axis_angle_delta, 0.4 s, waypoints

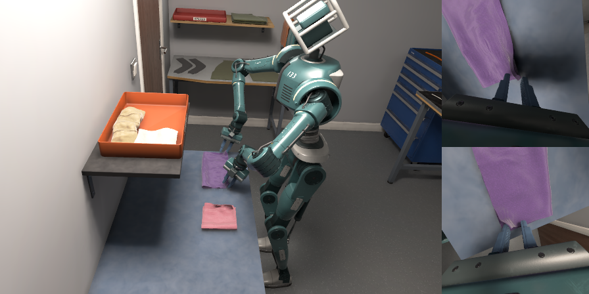R 362 -133 32, 34 12 -93, 94 -5 34, 24. L 353 139 32, 35 -10 -93, -76 55 -34, 24. Base. Camera 463 1308 1028, -5 -83 -56, -100 2 6

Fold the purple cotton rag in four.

right position: -2.3 0.0 2.6; rotation: 0.02 0.98 0.18 2.8
left position: -1.9 0.0 2.7; rotation: 0.00 1.00 -0.01 3.2
base: 0.0 0.0 0.0
